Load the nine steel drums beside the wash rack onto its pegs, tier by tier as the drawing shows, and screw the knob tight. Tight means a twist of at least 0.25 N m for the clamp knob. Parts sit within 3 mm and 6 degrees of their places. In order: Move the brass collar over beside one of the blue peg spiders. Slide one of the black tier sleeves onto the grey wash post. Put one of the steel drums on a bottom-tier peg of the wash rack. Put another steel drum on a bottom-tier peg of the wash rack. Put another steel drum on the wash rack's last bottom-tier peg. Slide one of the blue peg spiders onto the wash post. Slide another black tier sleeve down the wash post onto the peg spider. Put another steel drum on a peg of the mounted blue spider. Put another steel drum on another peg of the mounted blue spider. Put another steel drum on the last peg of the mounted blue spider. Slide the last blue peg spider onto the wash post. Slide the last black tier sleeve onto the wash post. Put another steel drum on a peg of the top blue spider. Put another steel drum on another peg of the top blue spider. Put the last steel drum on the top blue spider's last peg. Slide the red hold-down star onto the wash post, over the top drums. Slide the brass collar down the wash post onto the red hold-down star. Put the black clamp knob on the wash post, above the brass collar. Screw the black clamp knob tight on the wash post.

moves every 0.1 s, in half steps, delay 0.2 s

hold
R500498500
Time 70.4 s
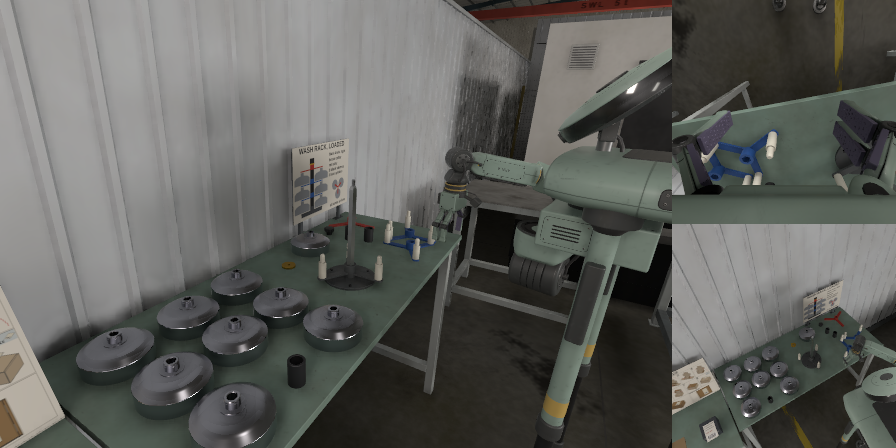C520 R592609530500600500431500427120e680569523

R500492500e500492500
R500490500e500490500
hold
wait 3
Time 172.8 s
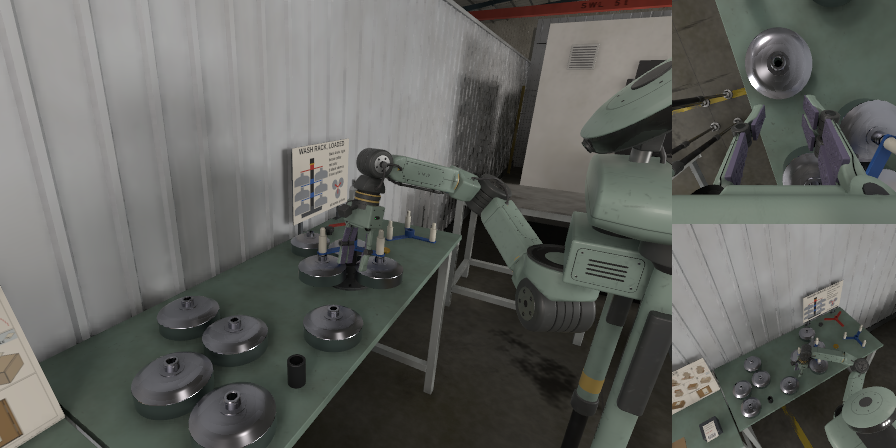C520 R510602460486598486429500570048e605567499

R466540453515478490500
R480540475509486496500
R491536490
R498526497500498500500
R500512500500500500500
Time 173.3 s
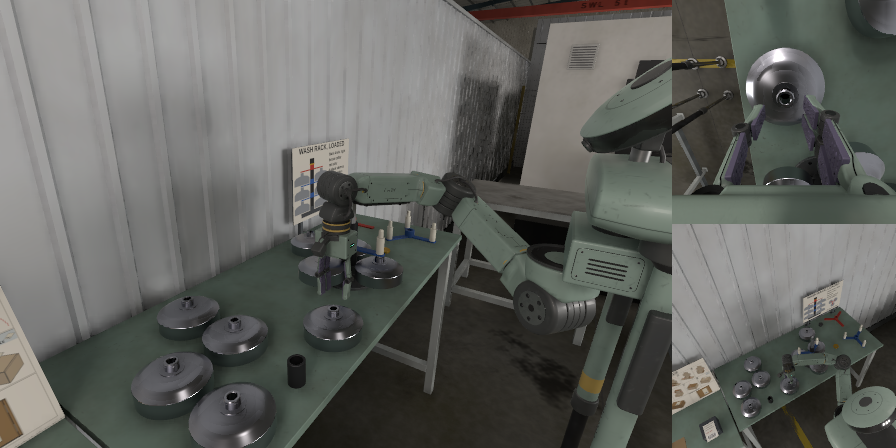C520 R500613447500600500415500552048e578565491

hold
hold
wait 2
R498508501
R498520501
R500534500
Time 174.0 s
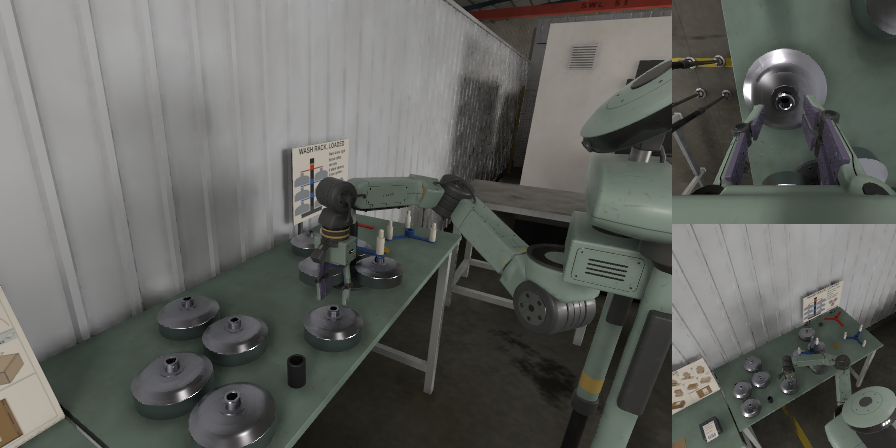C520 R500616446500600500415500552048e577566491

R500540500
R500534500
R500524500
R500514500
hold
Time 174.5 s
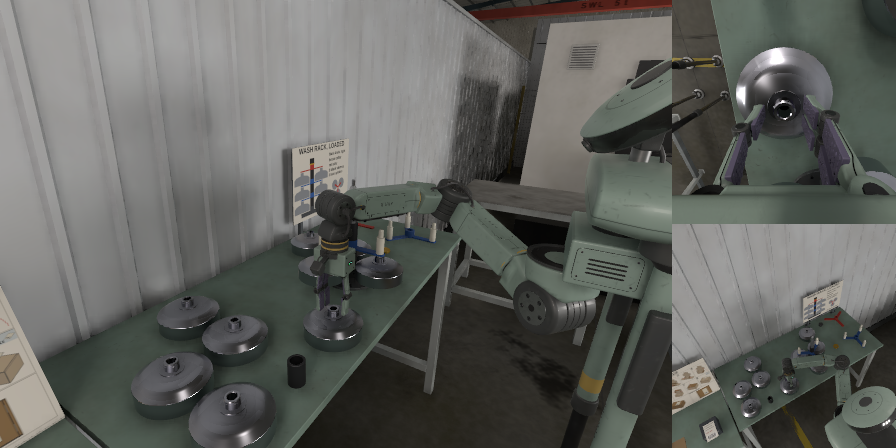C520 R500624446500600500414500552048e577570493

hold
R500500500500500500467
hold
hold
hold
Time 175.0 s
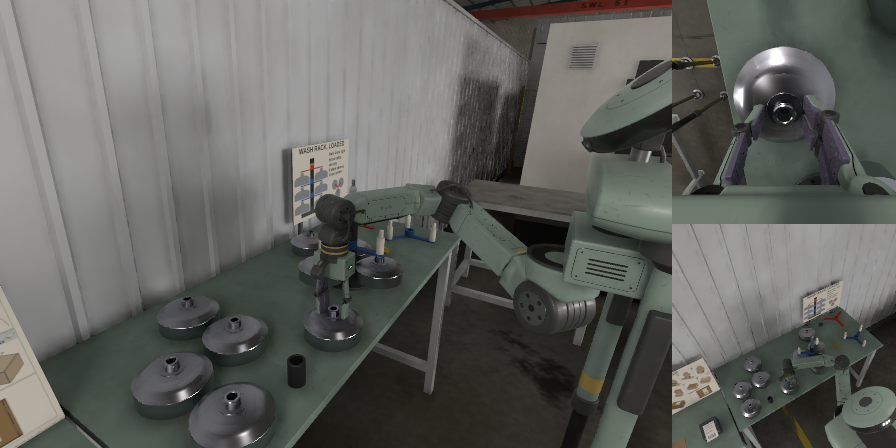C520 R500625446501600500415500552047e577571493

hold
hold
hold
hold
R500498500500498500500
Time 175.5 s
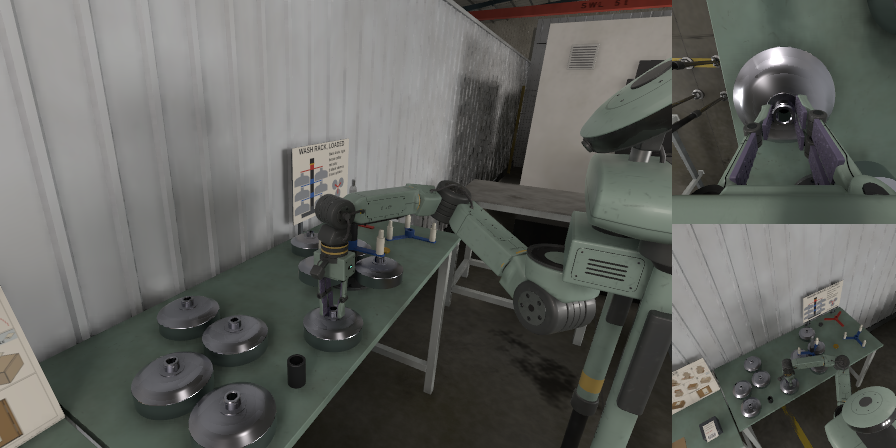C520 R500626447500600500415500552028e577571493

R500498500500486500500
R500498500500472500500
R500498500500464500500
R500498500500464500500
R503496498499476503500
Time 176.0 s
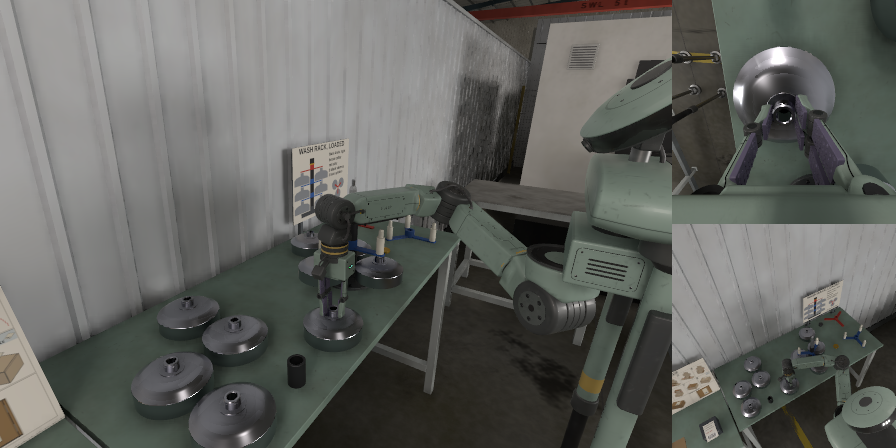C520 R500626447500600500410500545029e577571493

R505494497502490506500
R509488496503496512500
R514482495506500520500
R518476495509500528500
R523474494508500530500
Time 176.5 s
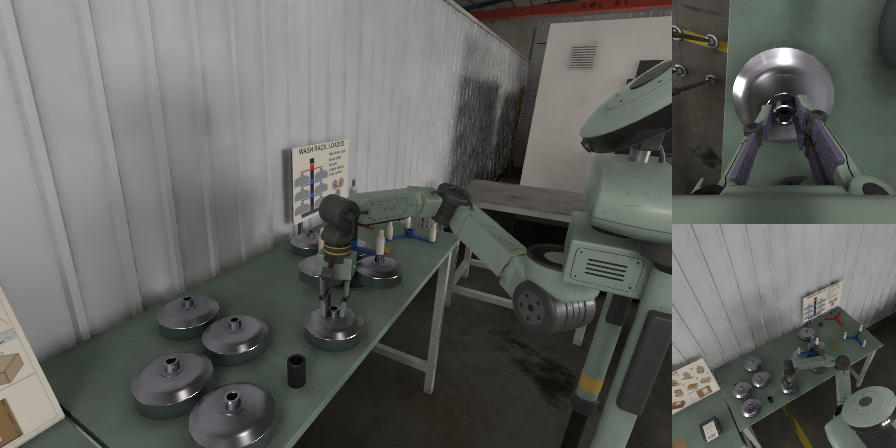C520 R500625446496600501404496528028e578573494

R524476493510500532500
R524476493508500530500
R520478494507500524500
R515472494505500518500
R511464495503500512500
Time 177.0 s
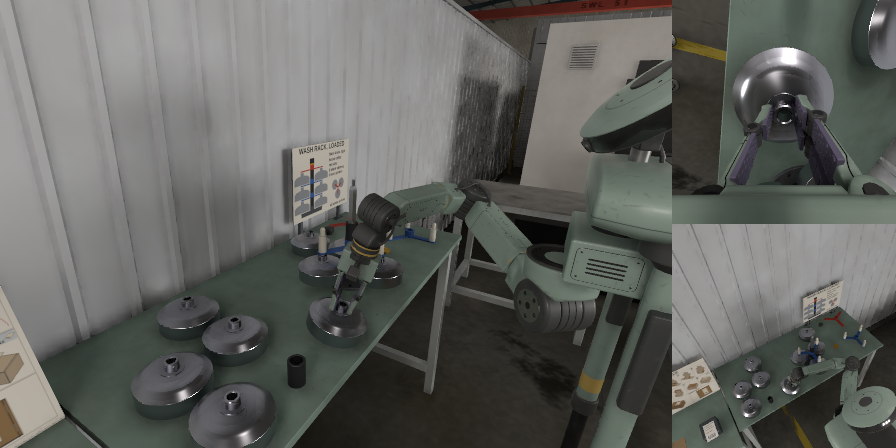C520 R506621445470595509409468527028e593570498

R506460498
R503460501e502498499
R503466501e496508501
R502476499
hold
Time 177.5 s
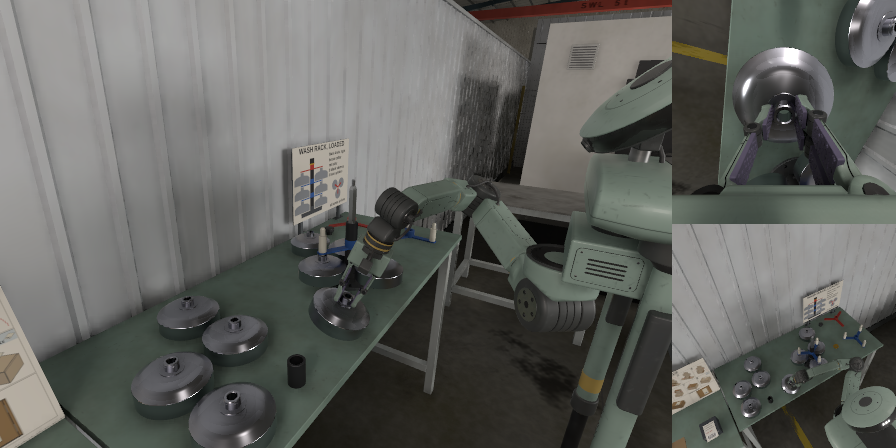C520 R508615444462592511412461526028e598569498

hold
hold
R502490499502500503500
hold
hold
R505482504499502503500
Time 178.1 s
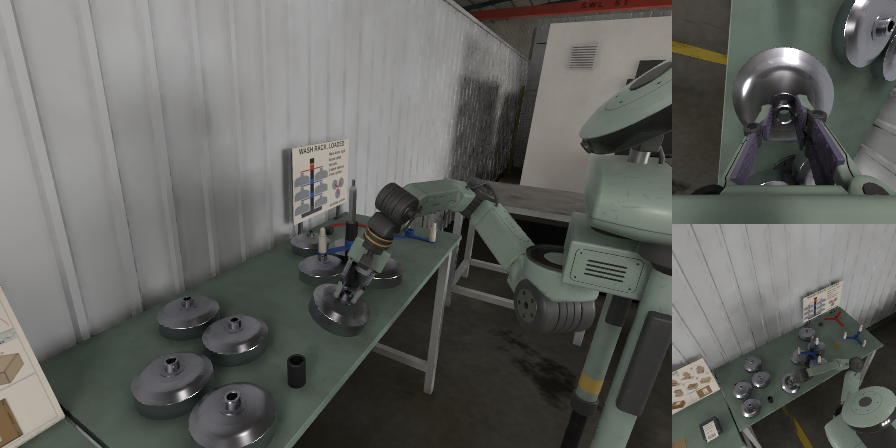C520 R508613444462592511412460526028e597570498

R511474512499504503500
R517458525501508504500
R523444535502512503500
R530426548502516503500
R535416556501518502500
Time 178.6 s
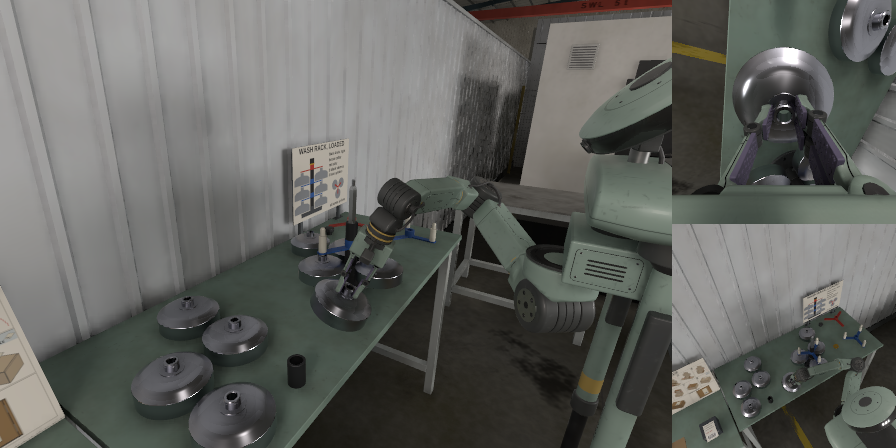C520 R510609447462592512413460528028e600569499

R538412564499520503500
R539414565501520504500
R541418569502522503500
R545422574502522503500
R545434578502522503500
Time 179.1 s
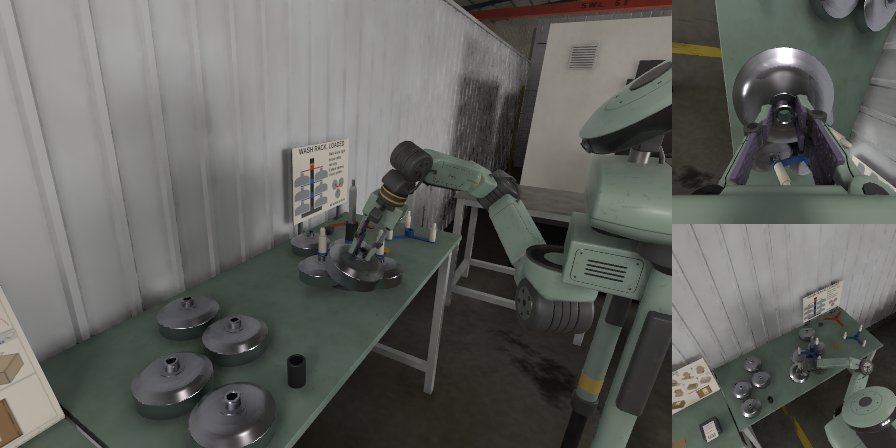C520 R517592460464592517418460541028e612564497

R550444585502522503500
R553460590501522502500
R553474590501522502500
R549490587501520502500
R543502577502516503500
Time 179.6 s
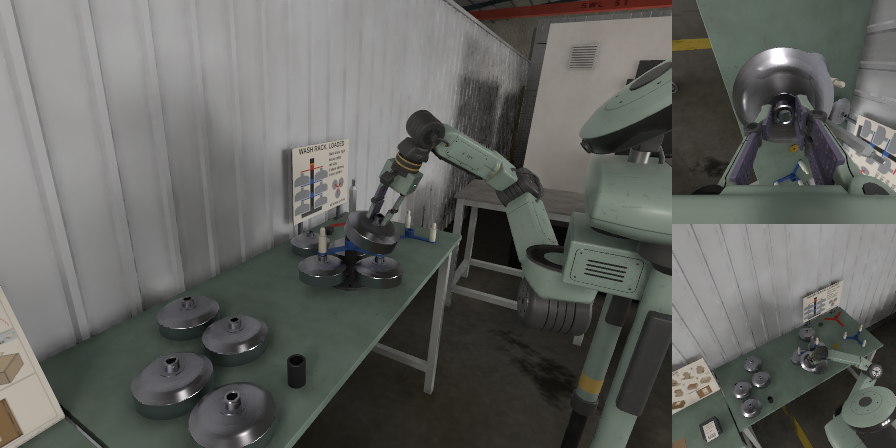C520 R531576483468591525429459557028e626562495

R526520560502512503500
R512532540503506501500
R502530521
R498518508501502502500
R498504501
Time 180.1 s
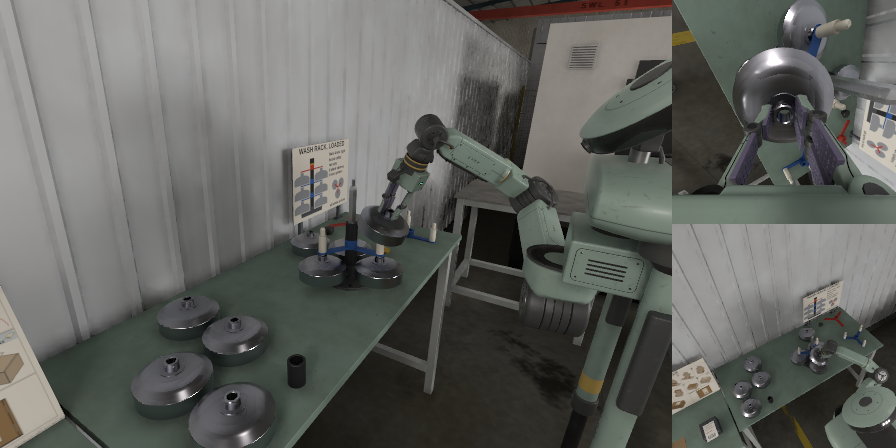C520 R539581502471591529437459566028e635568496

hold
hold
R502490496
hold
hold
hold
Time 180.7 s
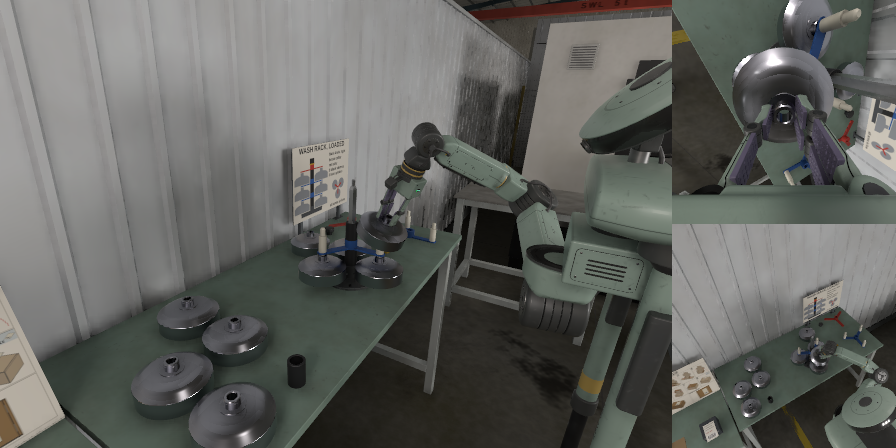C520 R539585503471591529438459567028e636570496

hold
hold
R502488496
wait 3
R502490499502500499500
R500492500499500498500
R498494501497500495500
R498498504493500493500
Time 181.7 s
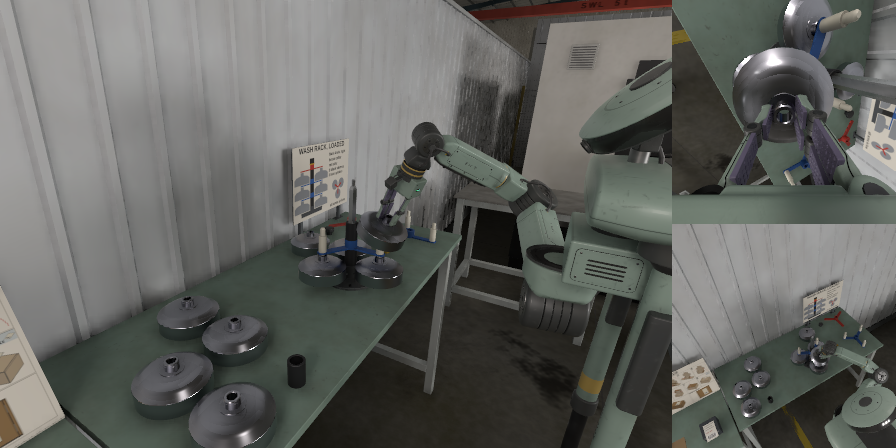C520 R539585503472591529437460567028e635570496

R494500506489500488500
R494500509487500487500
R491502508485500486500
R493502507485500486500
R494504506488498486500
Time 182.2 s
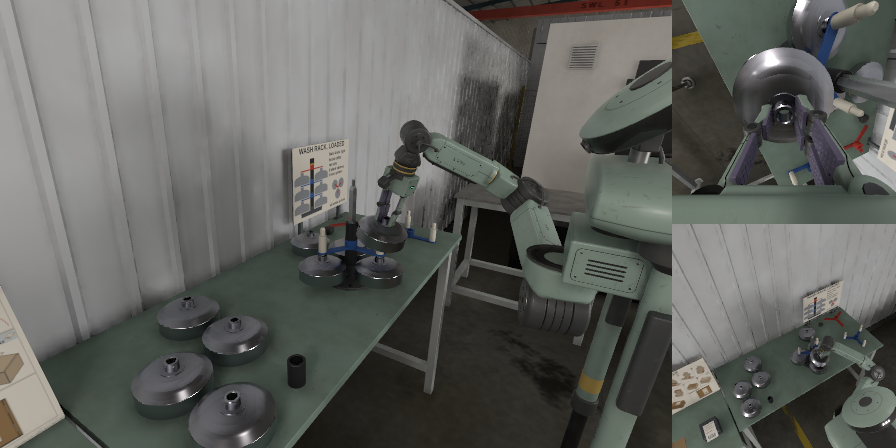C520 R537587505481596520434473570028e629568497

R494504506491500490500e477488498
R495506503493500493500e485484496
R495508503494500494500e489484495
R498510501494500494500e492492498
R500510500494500494500e491500501
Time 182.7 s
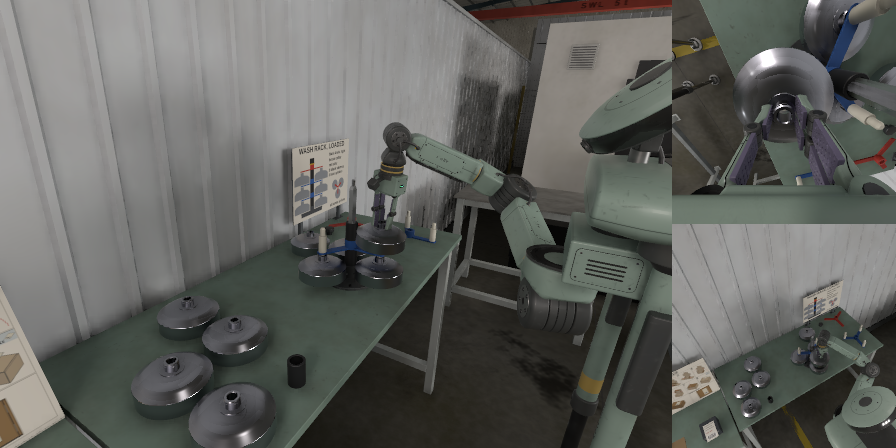C520 R535590507493599508431489572028e622567498

R500510500494500494500e488504503
R500510500495500496500e492504503
R500506500498500497500e494502502
R502500499498500497500e496502501
R500496500e496500501
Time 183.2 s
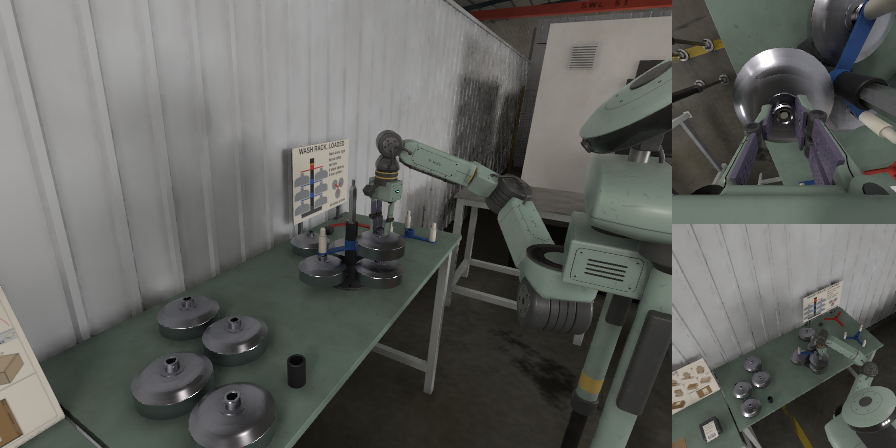C520 R534596507499600502431497572028e619567498

Re497498499
hold
R500496500
R500490500
hold
hold
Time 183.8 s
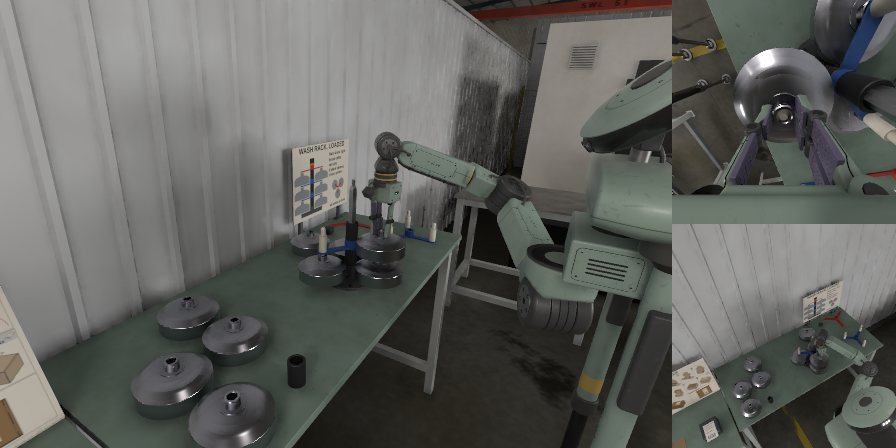C520 R535597507500600501431499572028e619568499

R502492499501500502500
R502490499
R500490500500500500500
hold
R502490499
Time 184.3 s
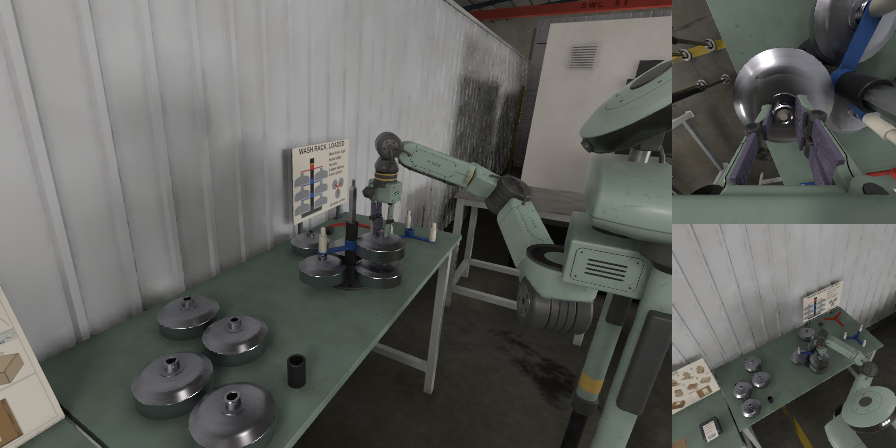C520 R535597507499600501431499572028e619568499

R502490499500500500520
R502500499
hold
hold
hold
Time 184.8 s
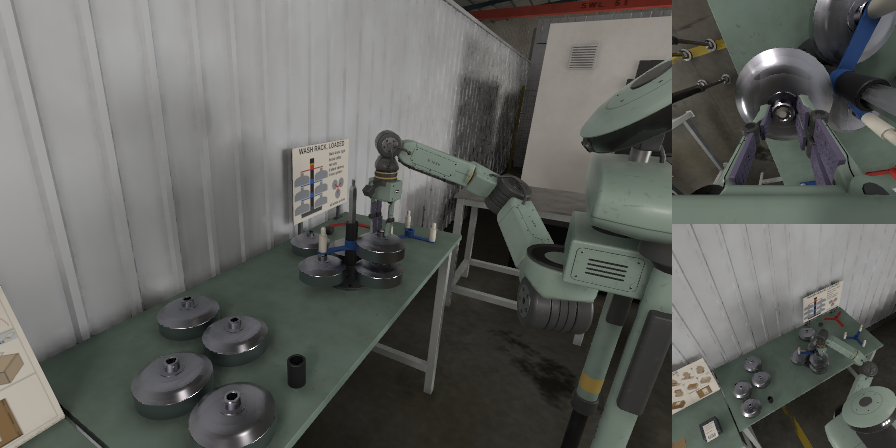C520 R535596507499600501431499572035e619567498

hold
hold
R500494500
R500484500499500498500
R497468495
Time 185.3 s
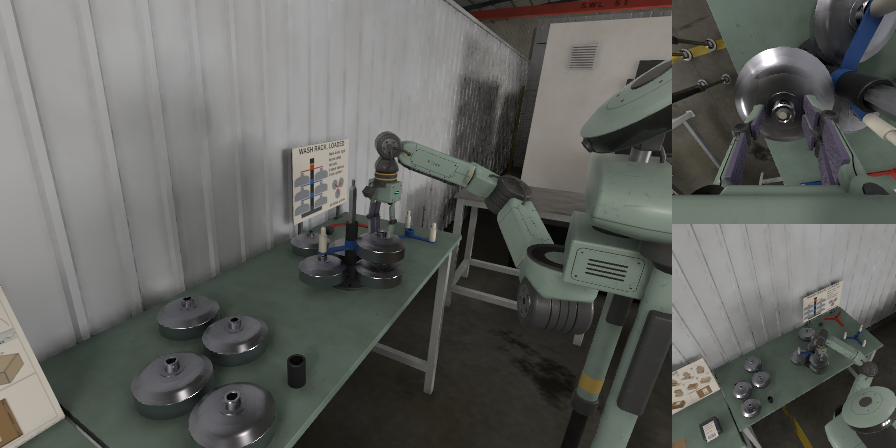C520 R535597507500600501431499572048e619568499

R491456487
R478464464500498500500
R463490438500496500500
R448510417500494500500
R441518402500494500500
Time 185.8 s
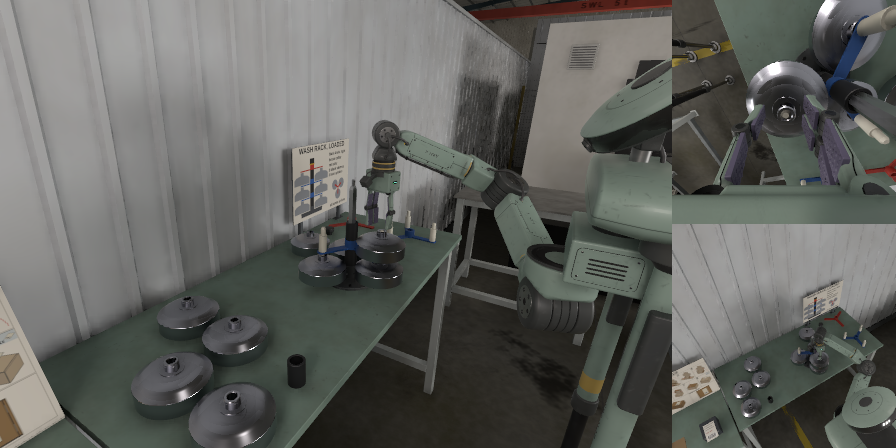C520 R531588502500600501430500572048e615563497

R438520394500494500500
R435520389500494500500
R432520389498494501500
R433520391498494501500
R436520391498494501500
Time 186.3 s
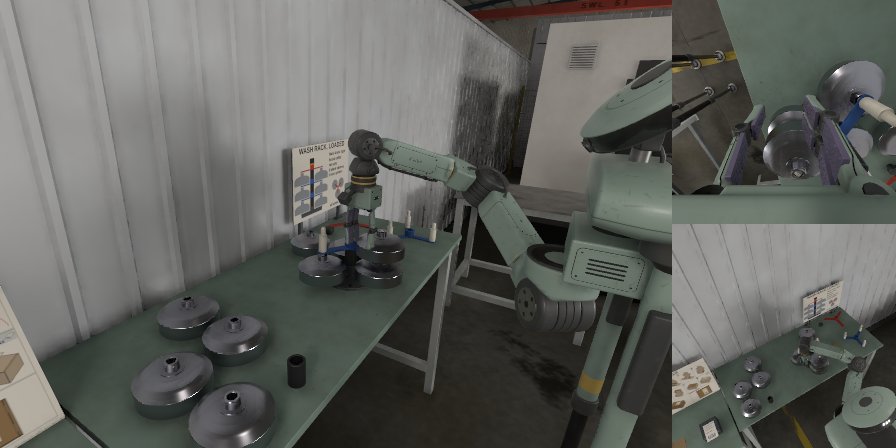C520 R515593475501600501426500568048e600561495

R435520389498494501500
R435520389498494501500
R436518394499494503500e403516464
R433520391499494503500e399524457
R433522391500494500500e404516447
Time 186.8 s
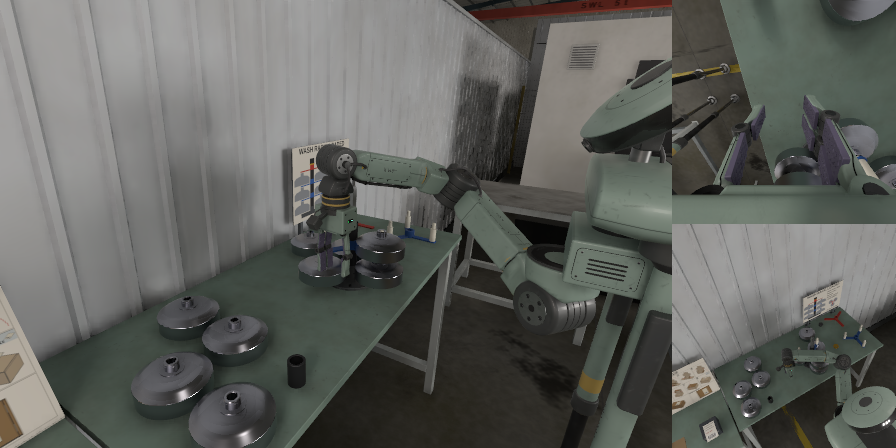C520 R498599446501600501423500564048e578559488

R436520391500494500500
R436518391499494503500
R436520394499494503500
R433522391498492501500
R432520389498492501500
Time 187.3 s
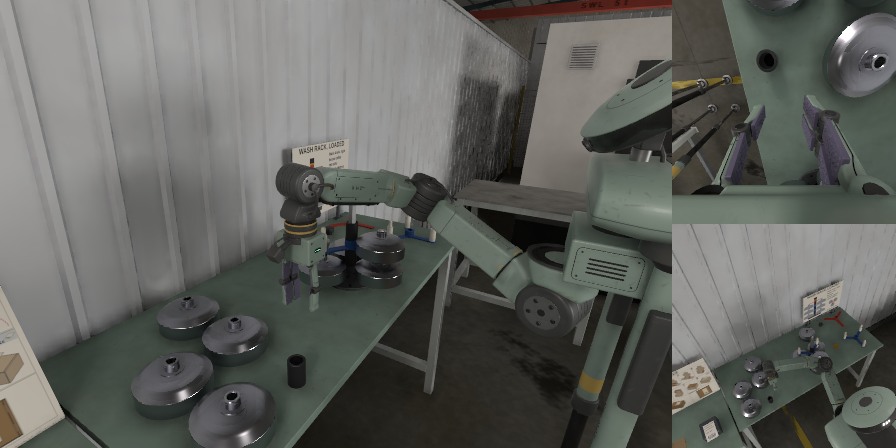C520 R483603420501600501420500560048e553562472

R433520391499494503500
R435518397499494503500
R437520400499494503500
R445524412
R460530438499496503500
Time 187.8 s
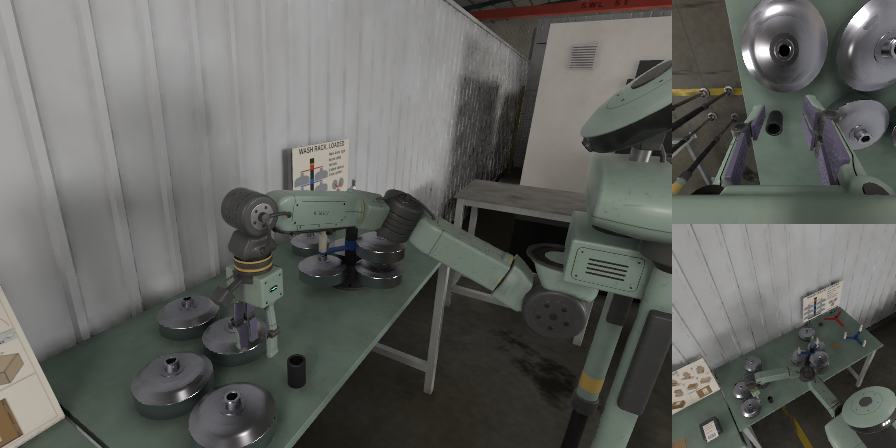C520 R466609391501600501416501555048e534566446

R477534465
R488534486
R496524498
hold
hold
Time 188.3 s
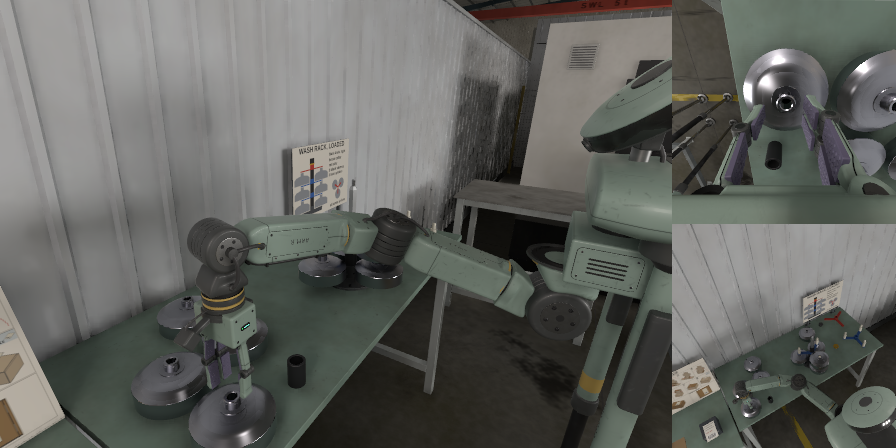C520 R457617376501600501415500552048e527572430

hold
R498500501
hold
hold
hold
hold
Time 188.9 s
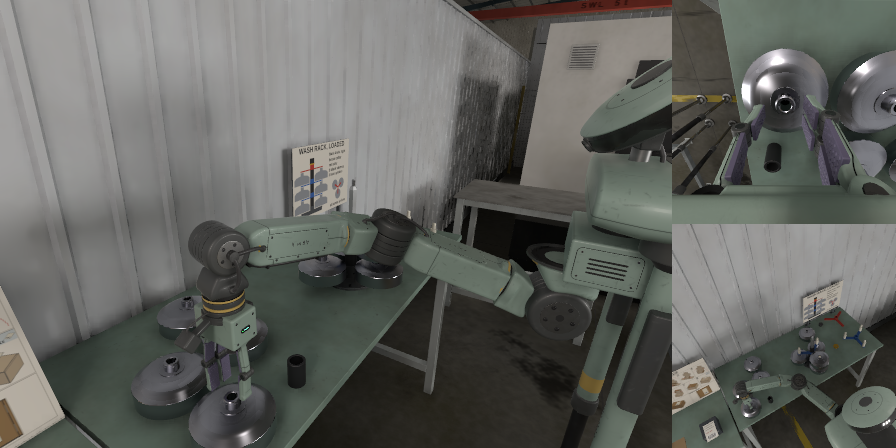C520 R457618376500600500415500552048e527572431

hold
R498502501
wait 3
R500506500
R500514500
R498526501
R498534501
